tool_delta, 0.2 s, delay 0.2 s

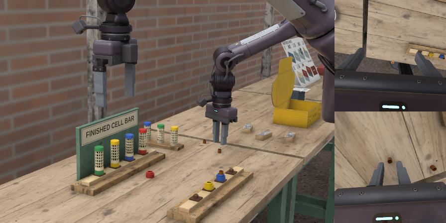R 193 502 1661, 0 100 0, -62 0 79, 26. L -106 227 1063, 0 100 0, 42 0 91, 110. Base. Camera 549, 1 24 97, 100 -2 0

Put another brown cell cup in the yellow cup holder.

R502499523 L500500500500500500500 B500500500
